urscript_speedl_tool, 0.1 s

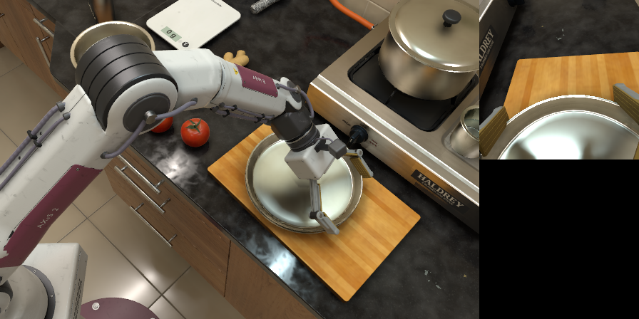R 279 812 384, 63 65 -42, -56 0 -83, 144. Camera 866, 5 86 51, 100 -6 0

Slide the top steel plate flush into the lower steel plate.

speedl(in_tool([0.000, 0.000, 0.000, 0.00, 0.00, 0.00]), a=5)
rq_move(0)
